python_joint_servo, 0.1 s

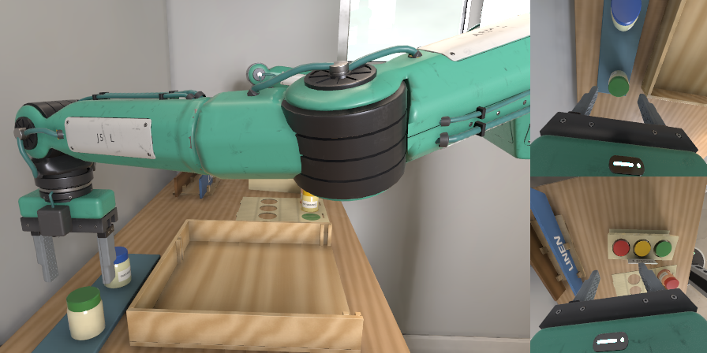R joints 69 38 -61 68 -112 98 100, 724 -351 175, -1 -1 -100, -97 -25 1, 73. L joints 69 39 -66 53 71 -88 -65, 745 436 110, 0 -1 -100, -97 -24 0, 75. Torso joints 741. Base. Camera 353 816 390, 27 -92 -27, -96 -29 1
right.servo_j([1.203, 0.666, -1.064, 1.188, -1.947, 1.714, 1.741])
right.gripper.move(0.073)
left.servo_j([1.201, 0.681, -1.160, 0.923, 1.247, -1.529, -1.140])
left.gripper.move(0.075)
torso.move(0.741)
base.move(0.000, 0.000, 0.000)

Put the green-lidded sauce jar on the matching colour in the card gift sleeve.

left.servo_j([1.167, 0.665, -1.160, 0.890, 1.235, -1.487, -1.156])
